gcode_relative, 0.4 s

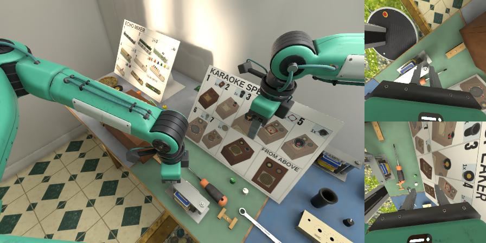R 465 -176 224, 0 -1 -100, 78 -63 0, 50. L 371 52 94, 0 0 -100, 100 10 0, 21. Base. Camera 135 5 591, 68 5 -73, 8 -100 0

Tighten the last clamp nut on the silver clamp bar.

T2 G91 G1 X-0.1 Y-0.2 Z-0.3 A0.1 B-0.1 C47.9 S21.2
